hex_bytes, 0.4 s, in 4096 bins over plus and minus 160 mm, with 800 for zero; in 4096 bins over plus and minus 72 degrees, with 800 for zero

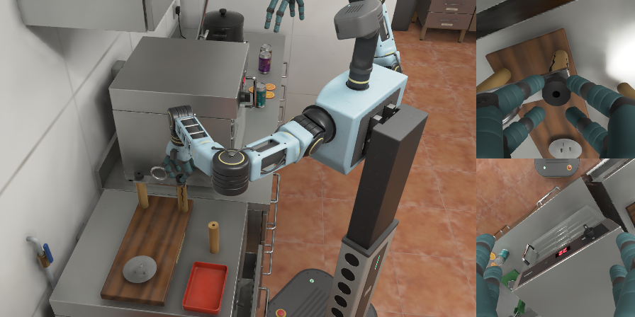R 157 584 1404, 0 100 0, -67 0 -74, 112, tips 19 -66 131, 19 66 131, -19 66 131, -19 -66 131. L -172 980 1110, -7 100 1, 90 7 -44, 20, tips 18 18 131, 19 -18 131, -19 -19 131, -19 18 131. Base. Camera 1178, 1 64 77, 100 -1 0

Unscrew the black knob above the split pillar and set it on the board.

80080080080080080000080080080080080080080080080080080080080280C8987FF80897CD17800800800800800800800800800800800800800800800
